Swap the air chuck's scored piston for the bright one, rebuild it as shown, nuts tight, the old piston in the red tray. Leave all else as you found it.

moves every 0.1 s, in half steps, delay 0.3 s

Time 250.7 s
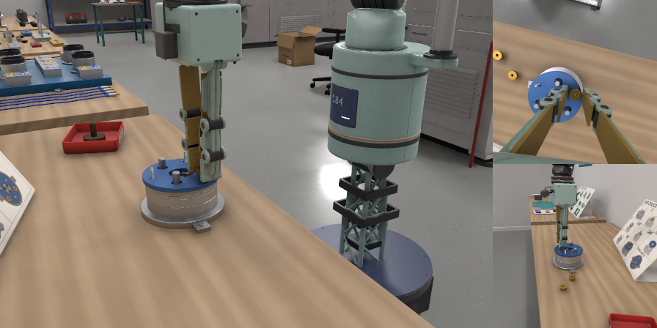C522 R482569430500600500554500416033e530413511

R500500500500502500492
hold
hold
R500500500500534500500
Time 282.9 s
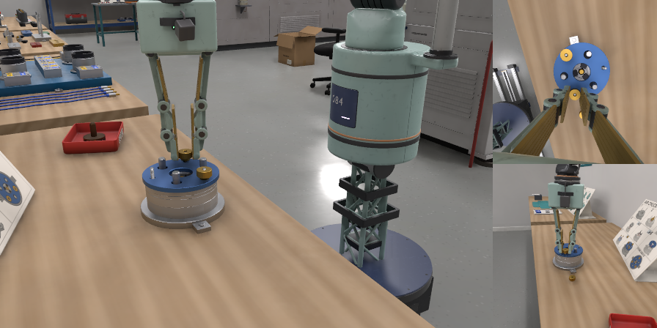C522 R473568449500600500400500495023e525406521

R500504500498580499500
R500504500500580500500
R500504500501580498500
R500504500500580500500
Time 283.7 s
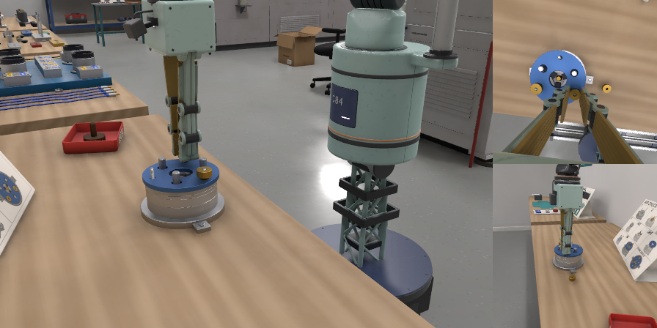C522 R473568449500600500455500589023e525406521

R499504502500580500500
R499504502500580500500
R500504500500580500500
R500504500500580500500
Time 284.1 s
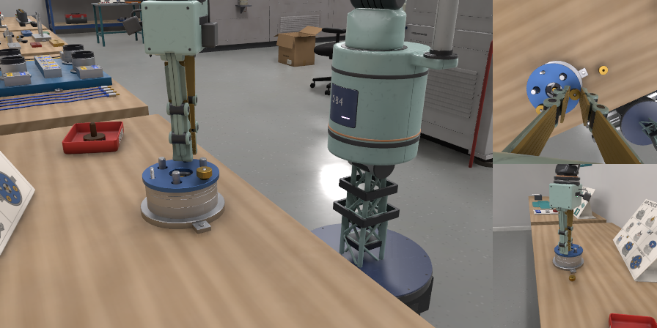C522 R473568449500600500521500598023e525406521

R499504502500580500500
R499504502500580500500
R499504502500578500500
R500504500500580500500
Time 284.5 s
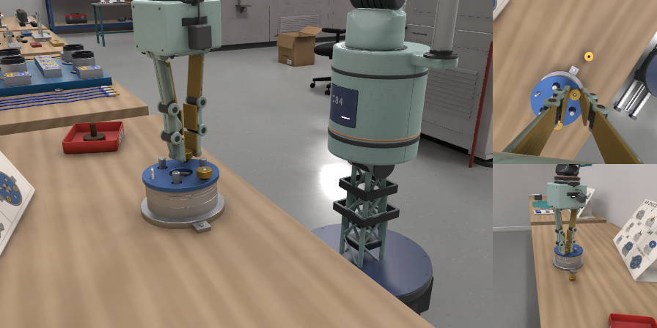C522 R473568449500600500573500568023e525406521

R500504500500580500500
R499504502500576500510
R499504502500548500500
R499504502500518500500
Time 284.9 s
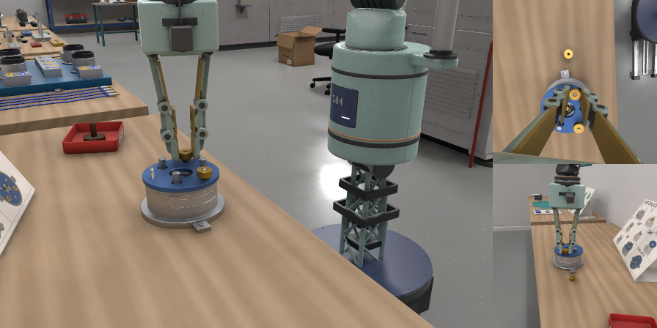C522 R473568449500600500599500514023e524406521

hold
R500500500500496500500
R501498498500468500500
R501498498500438500500
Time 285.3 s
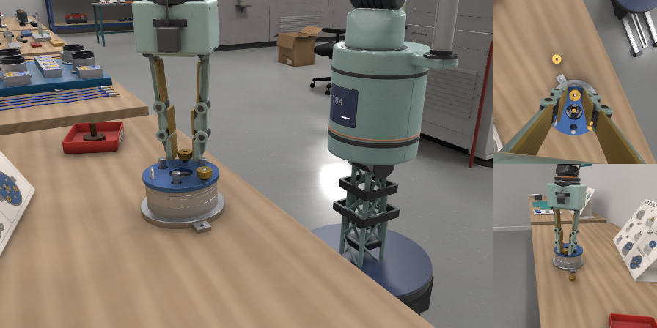C522 R473569449500600500599500485033e524406521

R500500500500424500500
R500500500500420500500
R500500500500420500500
R500500500500422500500
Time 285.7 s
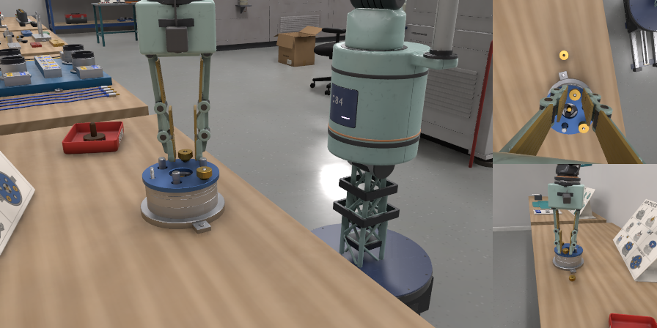C522 R473569449500600500600500509033e524406521

R500500500500422500500
R500500500500422500500
R500500500500422500500
R500500500500422500500
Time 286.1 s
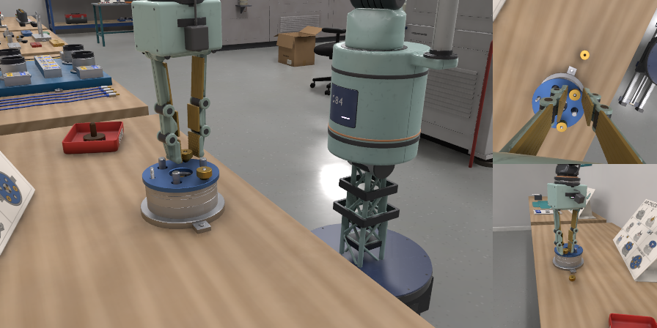C522 R473569449500600500571500570033e524406521

R500500500500422500500
R500500500500422500500
R500500500501422498500
R500500500501422498500
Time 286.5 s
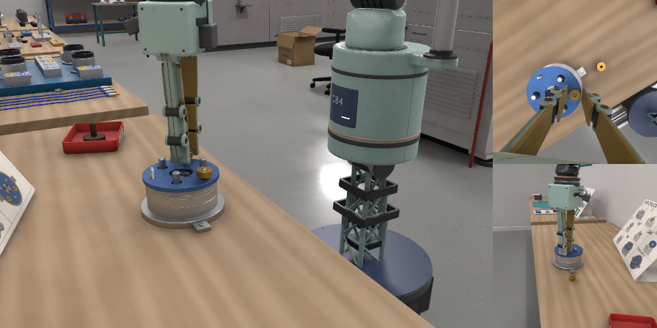C522 R473569449500600500526500597033e524406521

R498500499500422500500
R500500500500422500500
R500500500500422500500
R500500500500422500500
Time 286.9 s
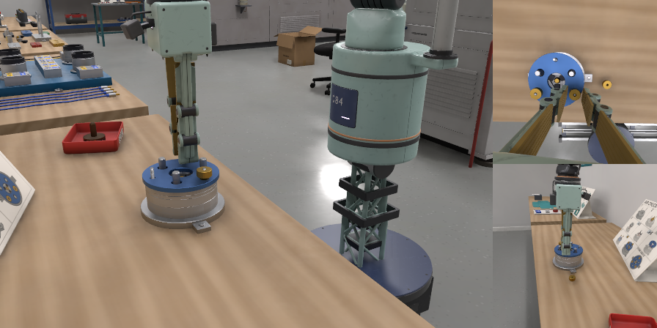C522 R473569449500600500459500591033e524406521

R500500500500422500500
R500500500500422500500
R500500500500422500500
R500500500498422499500
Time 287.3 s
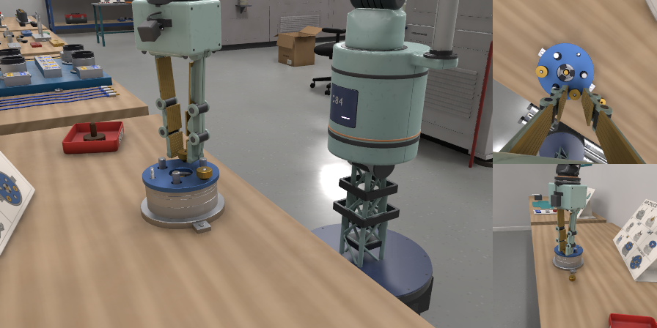C522 R473569449500600500419500558033e524406521

R500500500498422499500
R500500500500422500500
R500500500500422500500
R500500500500422500500
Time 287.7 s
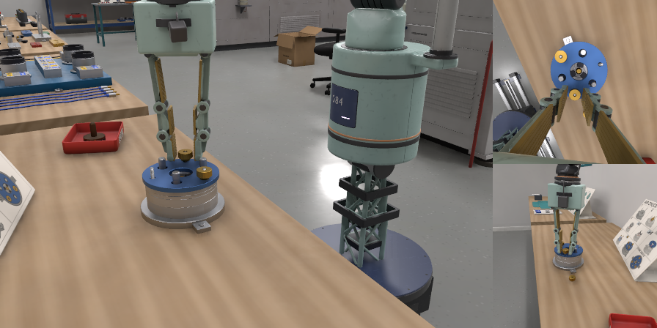C522 R473569449500600500400500493033e524406521

R499500502500422500500
R500500500500422500500
R500500500500422500500
R500500500500422500500
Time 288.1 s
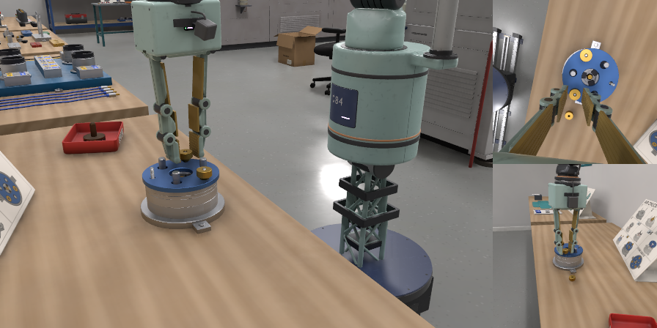C522 R473569449500600500418500443033e524406521

R500500500500422500500
R500500500500422500500
R500500500500422500500
R500500500498422499500
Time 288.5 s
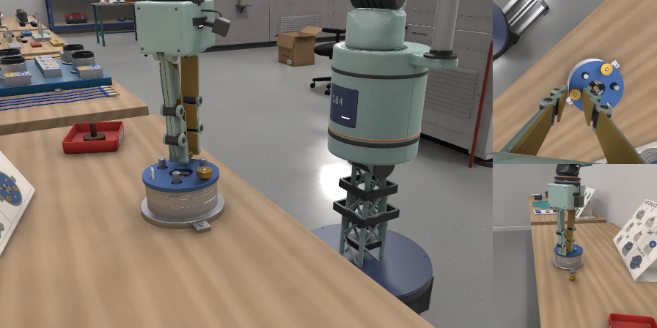C522 R473569449500600500472500404033e524406521

R500500500498424499484
R500500500500450500500
R500500500500482500500
hold
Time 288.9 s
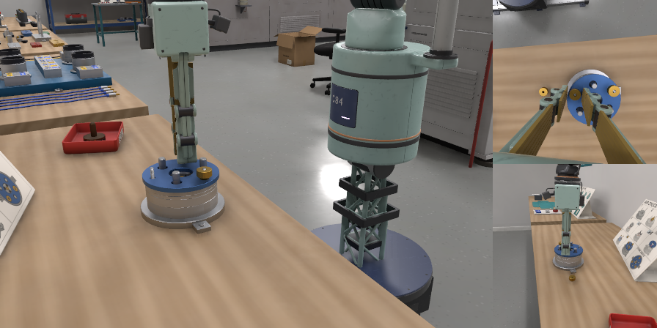C522 R473569449500600500532500405033e524406521

R500500500500500500500
hold
R500500500500500500492
hold
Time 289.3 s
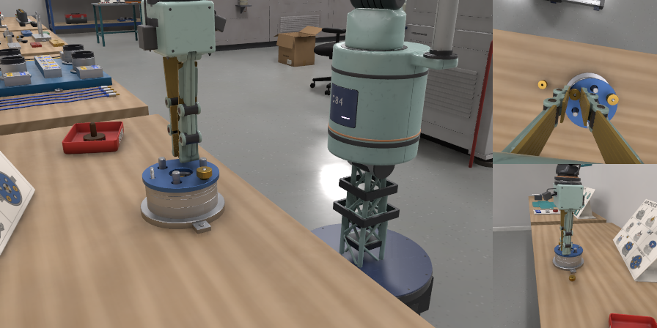C522 R473569449500600500546500411023e524406521

hold
R500500500500534500500
R500500500500568500500
R500500500500580500500
R499500502500578500500
R499500502500578500500
R500500500500578500500
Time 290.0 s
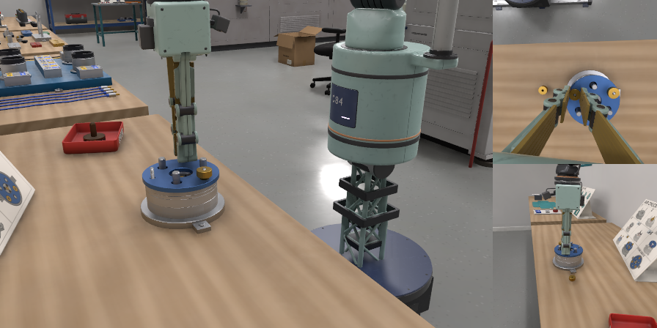C522 R473569449500600500522500402023e524406521

R500500500502578501500
R500500500500578500500
R500500500500578500500
R499500502500578500500
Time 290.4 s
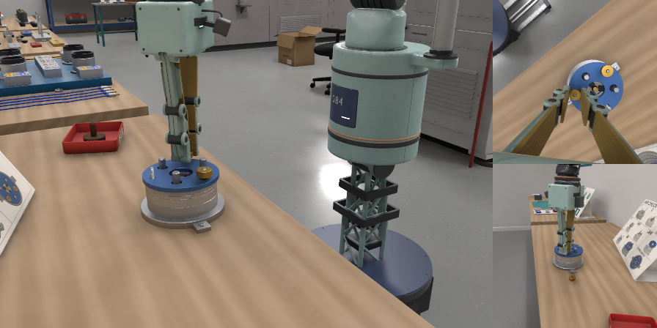C522 R473569449500600500462500407023e524406521

R500500500500578500500
R500500500500580500500
R500500500501578498500
R499500502500578500500
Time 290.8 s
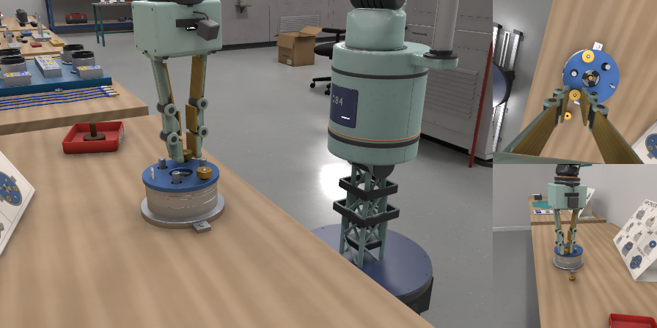C522 R473569449500600500421500439023e524406521

R499500502500578500500
R500500500500578500500
R500500500500578500500
R500500500500580500500
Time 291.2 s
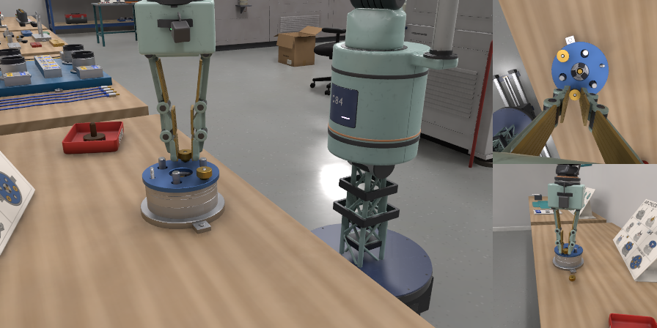C522 R473569449500600500400500504023e524406521

R499500502500580500500
R499500502500578500500
R500500500500578500500
R500500500501578498500
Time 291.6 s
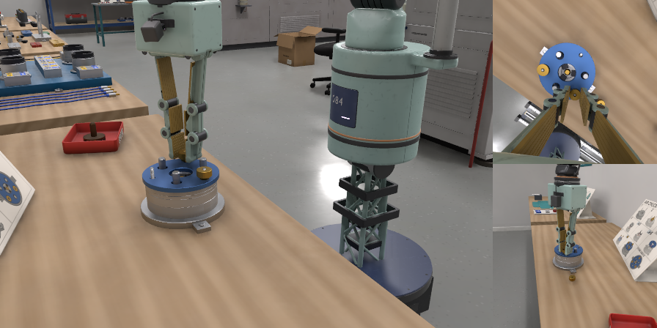C522 R473569449500600500420500560023e524406521

R500500500500578500500
R499500502500578500500
R499500502500578500500
R499500502500578500500
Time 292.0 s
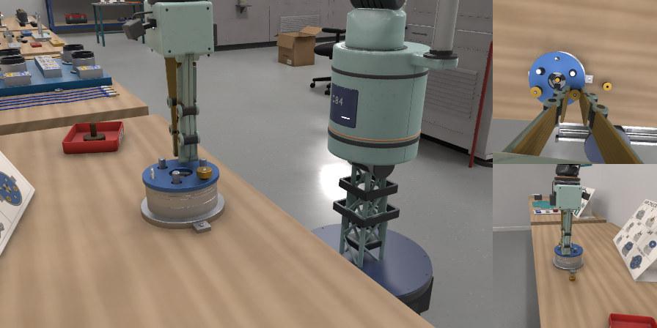C522 R473569449500600500468500595023e524406521

R500500500500578500500
R500500500500580500500
R500500500500580500500
R499500502500578500500
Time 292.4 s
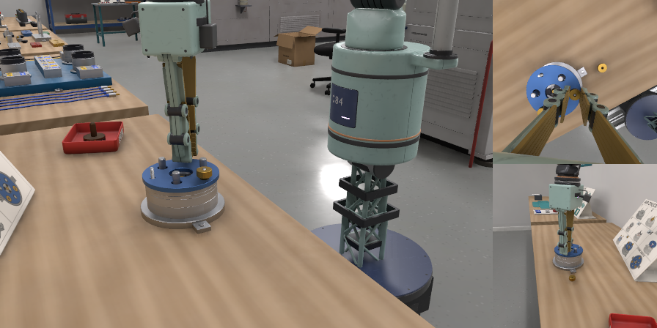C522 R473569449500600500528500596023e524406521

R499500502500578500500
R499500502500578500500
R500500500500578500500
R500500500500578500500
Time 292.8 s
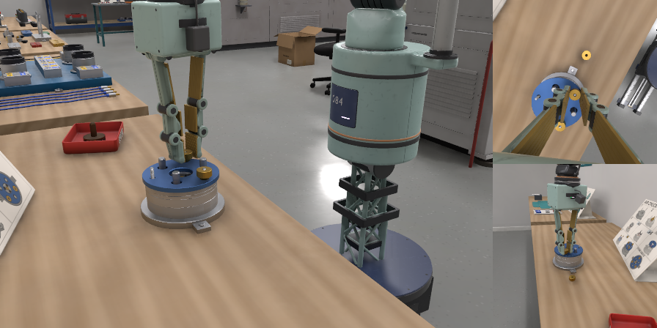C522 R473569449500600500578500562023e524406521

R500500500500574500510
R499500502500548500500
R499500502500518500500
hold
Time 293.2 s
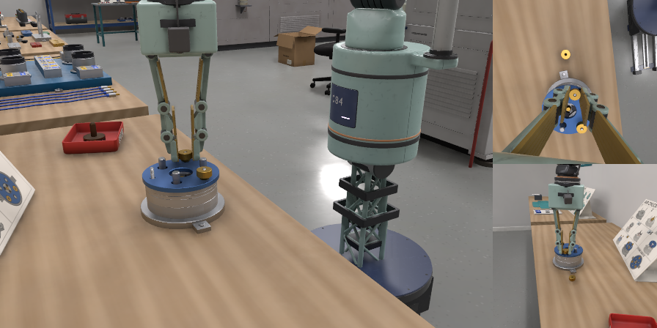C522 R473569449500600500599500514023e524406521

R501500498500496500500
R501500498500468500500
R500500500500438500500
R500500500500422500500
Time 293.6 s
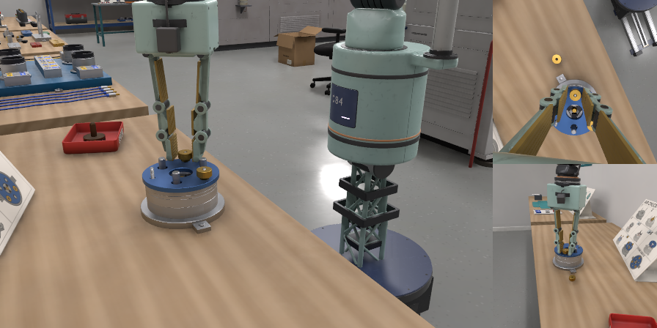C522 R472569449500600500599500484033e524406521

R500500500500420500500
R500500500500422500500
R500500500500422500500
R500500500500422500500
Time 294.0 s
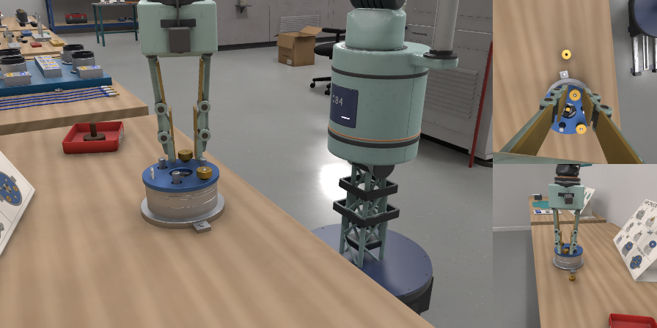C522 R473569449500600500597500524033e524406521

R500500500500422500500
R500500500500422500500
R500500500500422500500
R500500500500422500500
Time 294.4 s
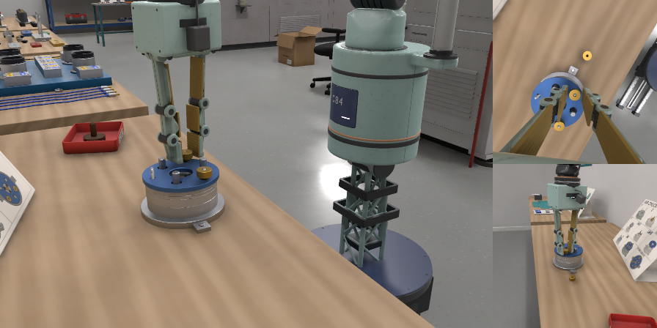C522 R473569449500600500572500570033e524406521

R500500500500422500500
R500500500500422500500
R500500500500422500500
R500500500500422500500
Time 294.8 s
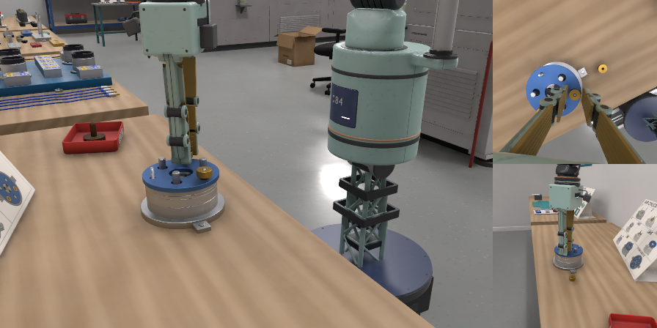C522 R473569449500600500511500599033e524406521

R500500500500420500500
R500500500500422500500
R500500500500422500500
R500500500500422500500
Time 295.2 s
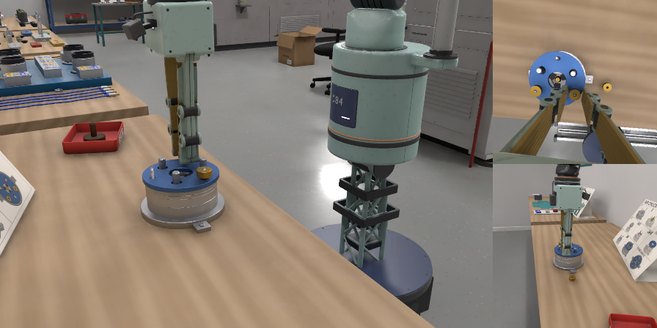C522 R473569449500600500453500588033e524406521

R500500500500422500500
R500500500500422500500
R500500500500422500500
R500500500500422500500
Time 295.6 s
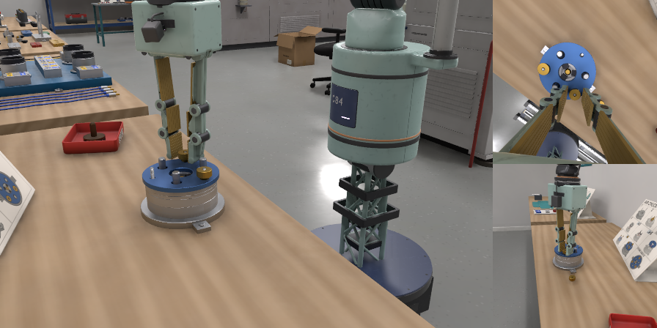C522 R473569449500600500414500551033e524406521

R500500500500420500500
R500500500500422500500
R500500500500422500500
R500500500500422500500
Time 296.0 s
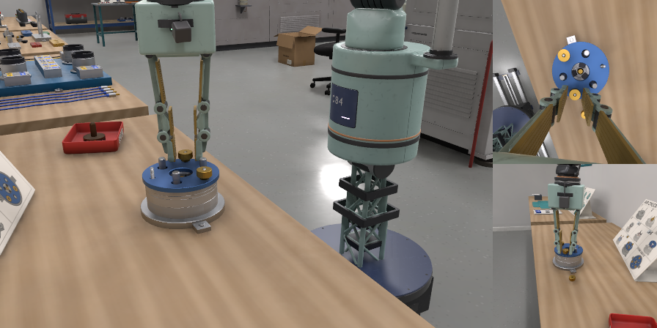C522 R473569449500600500401500486033e524406521

R500500500500422500500
R498500499500422500500
R498500499500422500500
R500500500500422500500
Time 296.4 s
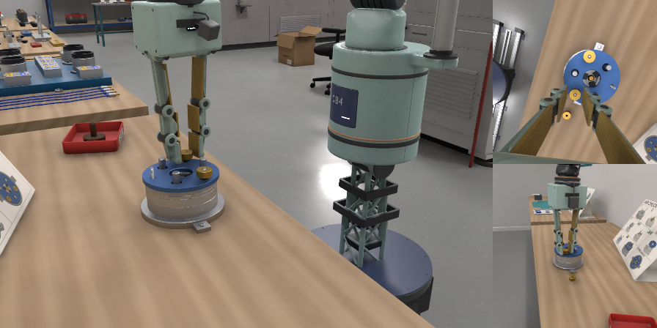C522 R473569449500600500427500432033e524406521

R502500501500422500500
R500500500498422499500
R500500500498422499500
R500500500500424500500
